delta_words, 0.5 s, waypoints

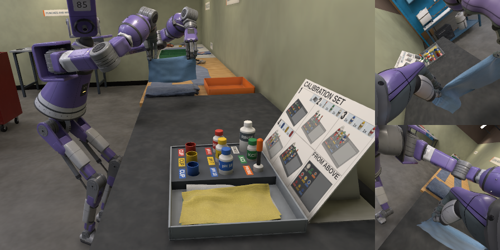R -194 185 1439, 0 100 0, -6 0 100, 0, tips 14 44 124, 22 49 125, 7 54 127, -13 47 121. L 3 186 1449, 0 100 1, -6 0 100, 0, tips 13 -43 124, 22 -51 126, 4 -53 124, -13 -47 122. Base. Camera 480, -1 36 93, 100 3 0

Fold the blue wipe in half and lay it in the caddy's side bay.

R near 1 ccw 1t507541474i496476486m498484491r500500500 L right 0t509461476i496528485m501510495r500500500 B510482500
